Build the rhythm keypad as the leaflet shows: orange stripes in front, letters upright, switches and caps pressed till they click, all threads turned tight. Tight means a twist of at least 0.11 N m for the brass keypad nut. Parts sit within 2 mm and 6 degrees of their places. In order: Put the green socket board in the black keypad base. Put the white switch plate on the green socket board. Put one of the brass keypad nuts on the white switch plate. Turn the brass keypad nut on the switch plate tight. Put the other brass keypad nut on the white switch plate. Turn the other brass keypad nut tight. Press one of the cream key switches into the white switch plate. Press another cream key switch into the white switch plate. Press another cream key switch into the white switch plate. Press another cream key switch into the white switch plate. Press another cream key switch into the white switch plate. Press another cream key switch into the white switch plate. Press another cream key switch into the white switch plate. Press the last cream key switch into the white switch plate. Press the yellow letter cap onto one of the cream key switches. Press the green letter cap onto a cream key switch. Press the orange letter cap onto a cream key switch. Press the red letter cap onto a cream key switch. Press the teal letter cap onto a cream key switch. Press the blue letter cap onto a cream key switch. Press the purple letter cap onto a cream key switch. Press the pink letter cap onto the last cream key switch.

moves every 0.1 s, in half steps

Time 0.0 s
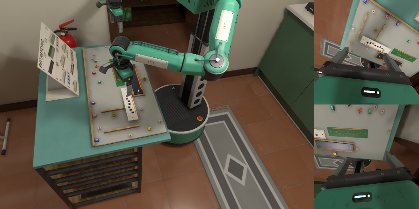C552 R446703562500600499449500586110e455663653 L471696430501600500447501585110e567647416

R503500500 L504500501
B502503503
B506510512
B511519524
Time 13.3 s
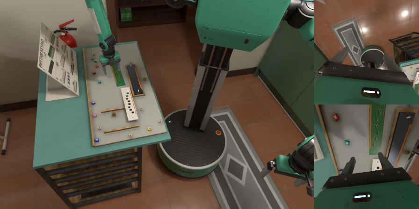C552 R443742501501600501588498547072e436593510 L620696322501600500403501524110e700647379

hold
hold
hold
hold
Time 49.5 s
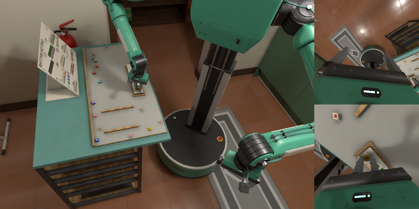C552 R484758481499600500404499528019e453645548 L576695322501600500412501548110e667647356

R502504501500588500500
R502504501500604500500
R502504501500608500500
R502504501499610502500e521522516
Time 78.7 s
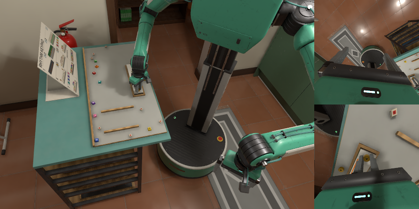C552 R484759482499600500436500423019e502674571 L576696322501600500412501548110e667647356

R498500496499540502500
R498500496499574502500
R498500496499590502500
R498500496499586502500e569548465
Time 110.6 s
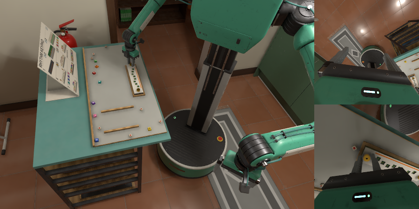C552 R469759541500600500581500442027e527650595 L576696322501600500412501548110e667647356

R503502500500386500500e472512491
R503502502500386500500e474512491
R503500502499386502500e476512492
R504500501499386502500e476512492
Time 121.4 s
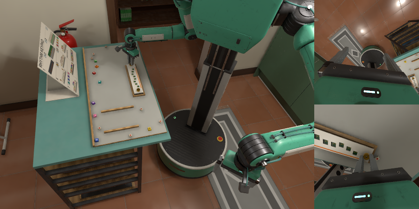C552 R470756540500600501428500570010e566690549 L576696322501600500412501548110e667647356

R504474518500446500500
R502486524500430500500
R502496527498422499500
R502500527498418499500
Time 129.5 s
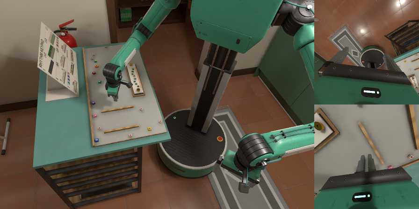C552 R453752453502600502489502401009e493690539 L576696322501600500412501548110e667647356

R461498400499480502500
R461498400499478502500
R462500398497478500500
R462502401497480500500
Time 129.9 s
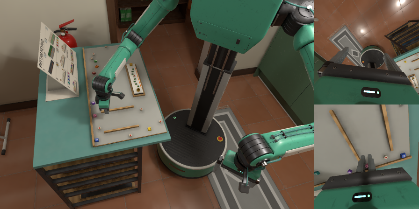C552 R445752433501600501504501400009e481690518 L576696322501600500412501548110e667647356

R468516413499482502500e461480387
R475530431499486502500e470478401
R485534461499492502500
R498532486
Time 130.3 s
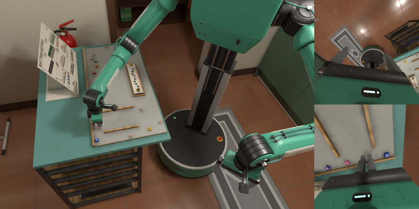C552 R437757415501600501516501401009e476687501 L576696322501600500412501548110e667647356

R504520501
hold
R503502502
hold
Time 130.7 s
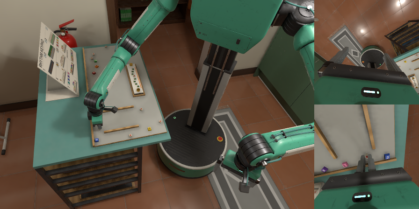C552 R437760415500600501517501401009e476687500 L576695322501600500412501548110e667647356

hold
hold
hold
hold
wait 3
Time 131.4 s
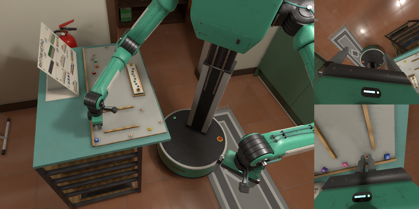C552 R437760414500600501517501401009e476687500 L576696322501600500412501548110e667647356

R503506502
R503512502
R503512502
R504510501497500500500
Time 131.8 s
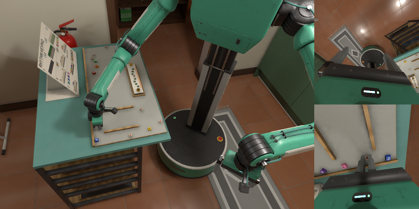C552 R437762415501600501517501401009e477687500 L576696322501600500412501548110e667647356

R504508501
R503506502500500500491
hold
hold
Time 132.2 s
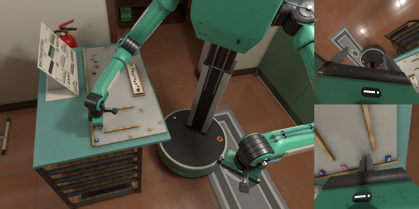C552 R437763415501600500517500401002e477688500 L576695322501600500412501548110e667647356

hold
R503500502
R503484502
R506464509500502500500
R517448533500508500500
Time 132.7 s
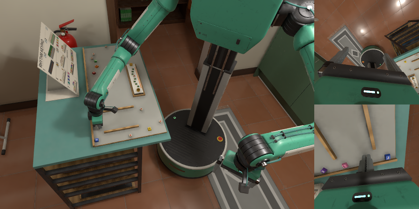C552 R437759415500600500516500401002e476687502 L576696322501600500412501548110e667647356

R531444561500512500500
R542464587500518500500e509502570
R548488605501522498500e522506580
R552502610501522498500e526502585
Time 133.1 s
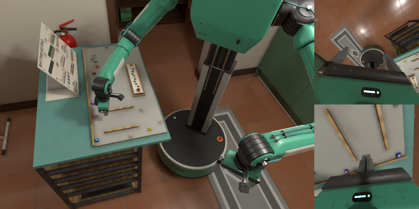C552 R444751430500600499505499400002e479687522 L576695322501600500412501548110e667647356

R552504610503522500500e527494586
R553502611503524500500e530490586
R552502610500524500500e534484584
R552502610500524500500e540480583
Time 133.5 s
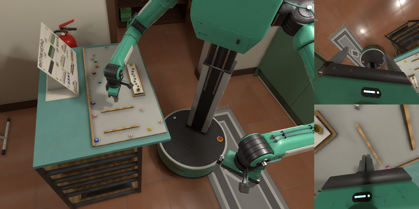C552 R456751457500600500485500401002e488684547 L576696322501600500412501548110e667647356

R550502609503522500500e542478577
R553502608503522500500
R553502608500524500500
R552502607500524500500
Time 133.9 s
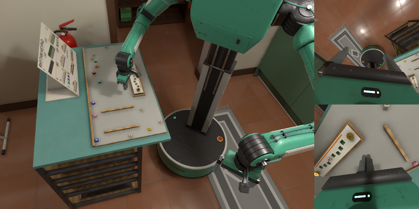C552 R467751481500600500467500405002e501676568 L576696322501600500412501548110e667647356

R550502606502522501500
R551506602503520500500
R545512592501520498500
R530522563500514500500
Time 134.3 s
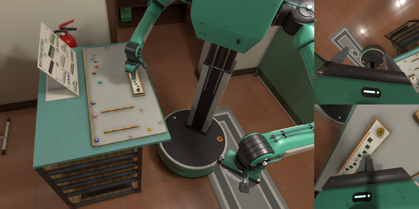C552 R477752504501600501452501412002e518666584 L576695322501600500412501548110e667647356

R517528533502506501500
R507520513502502501500
hold
hold
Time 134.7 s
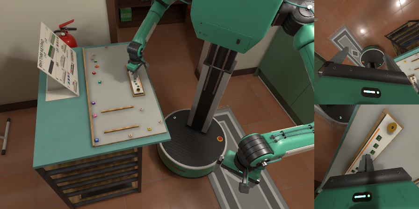C552 R479756508500600501450501414002e522665585 L576696322501600500412501548110e667647356

R504500501
hold
hold
hold
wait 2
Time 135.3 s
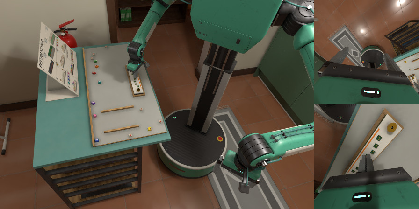C552 R479756508500600501450501414002e522665585 L576696322501600500412501548110e667647356

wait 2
R504502501500500497500
R503504500
R503508500500500497500
R504510501
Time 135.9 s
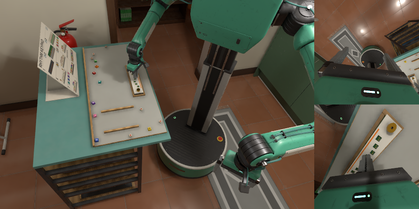C552 R479757508502600501450502414002e522665585 L576696322501600500412501548110e667647356

R504510501
R503510502
R503510500
R503510500
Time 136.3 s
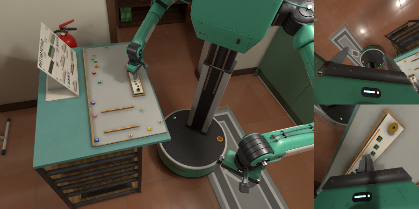C552 R479758508502600501450502414002e522666584 L576695322501600500412501548110e667647356

R503514500
R503518500
hold
hold
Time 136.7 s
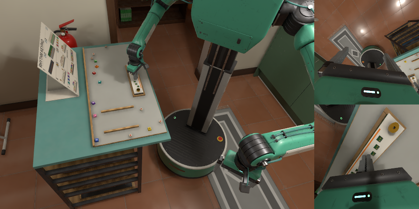C552 R479759508502600501450502414002e522667584 L576696322501600500412500548110e667647356

R503510500
R503506500
R503502500
R503498500
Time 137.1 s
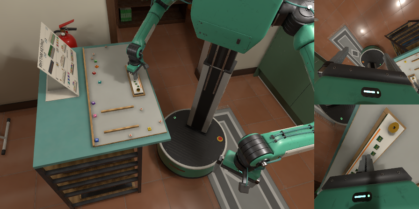C552 R479759508502600501450502414002e522666584 L576696322501600500412501548110e667647356

hold
hold
R503500500499500502510
R503502500499500502507
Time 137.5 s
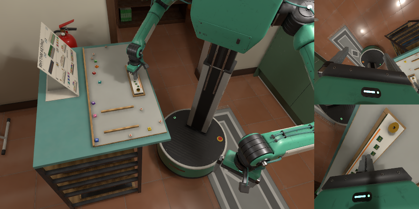C552 R479758508502600501450502414012e522666584 L576695322501600500412501548110e667647356

hold
R504500501
R506486499500498500500
R509474492500496500500
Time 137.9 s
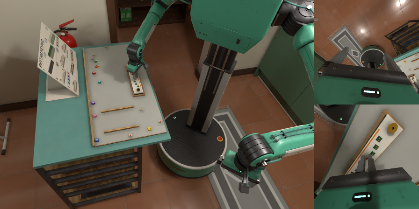C552 R479757507502600500450501413009e522666584 L576696322501600500412501548110e667647356

R523470467500490500500
R536472440500482500500
R546484420500476500500
R550496412500472500500e449556438
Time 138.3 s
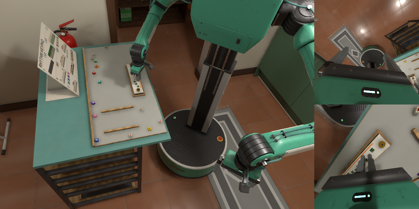C552 R486751495502600501461501408009e518670580 L576695322501600500412501548110e667647356

R551500410499472502500e451558430
R552500409499472502500
R552502409500472500500
R552502409500472500500
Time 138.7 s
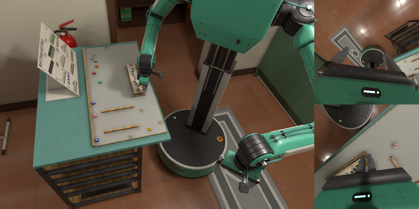C552 R496751474501600501482501402009e512682566 L576695322501600500412501548110e667647356

R552500409499472502500
R552500409499472502500e444540402
R552502409498474499500e412524395
R548502411498474499500e408516387
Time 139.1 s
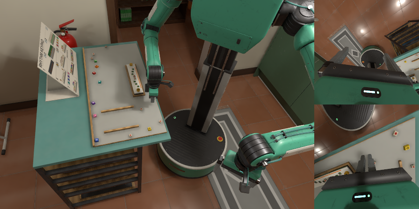C552 R507751453500600501504501400009e502691546 L576695322501600500412501548110e667647356

R550502412500472500500e423512381
R551504413500472500500e443510381
R545520424501478498500e466508396
R536534440500482497500e489510422
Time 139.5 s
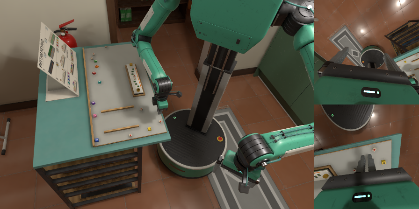C552 R517753434499600501524501403009e491694523 L576696322501600500412501548110e667647356

R522538464498490499500e501508456
R511534488498496499500
R504520501
hold
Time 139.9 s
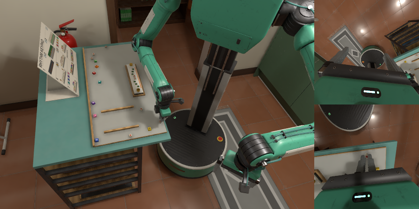C552 R519760429500600501529501404009e493696518 L576695322501600500412501548110e667647356

hold
hold
hold
hold
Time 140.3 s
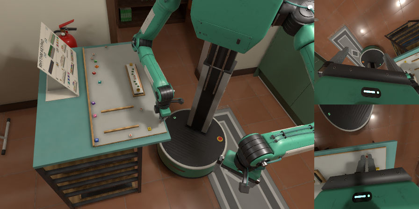C552 R519760429500600500528500404009e493696518 L576696322501600500412501548110e667647356

hold
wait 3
R504510501500498503500
R504516501
R504516501499498502500e486496489
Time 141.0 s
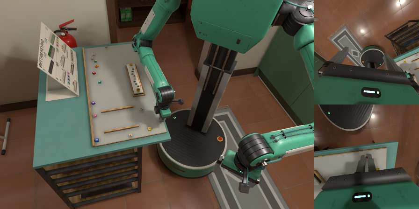C552 R519761429499600501529501404009e493696517 L576696322501600500412501548110e667647356

R503516502e478492486
R502512501e477490485
R502506501500500500491e478490483
hold
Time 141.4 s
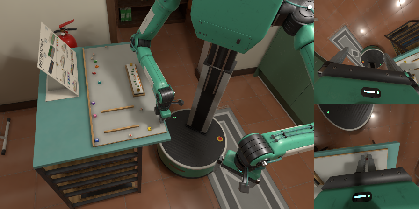C552 R520763429499600500530500405003e490695516 L576695322501600500412501548110e667647356

hold
hold
R502502501
R502488501
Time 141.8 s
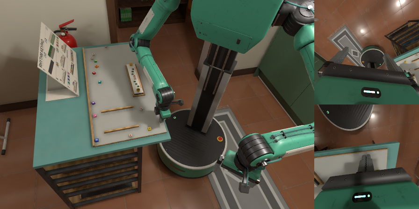C552 R519763429499600500530500405002e489695516 L576696322501600500412501548110e667647356

R500470507
R489450527502508501500
R476442552502516501500
R462462576500524500500
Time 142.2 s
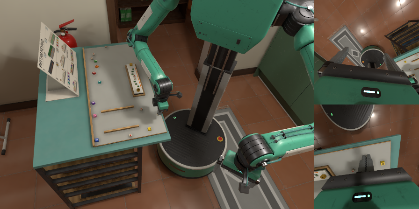C552 R515752436499600500522500402002e485691522 L576696322501600500412501548110e667647356

R452488592500530500500
R449500600500532500500
R448502598500532500500
R449502597502532501500
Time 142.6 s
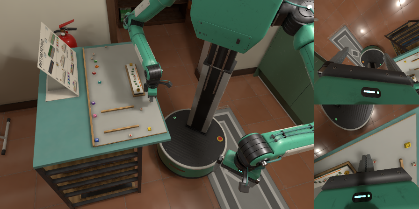C552 R503751458499600500497500400002e480680544 L576695322501600500412501548110e667647356

R450502595502532501500
R449502597500532500500
R448502598500532500500
R449502600502532501500e462408549
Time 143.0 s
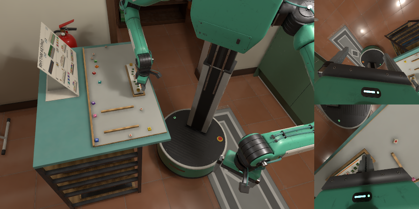C552 R490751480499600500472500404002e474661562 L576696322501600500412501548110e667647356

R449504597502532501500
R452506592502530501500
R457512583502526501500
R471520558500518500500
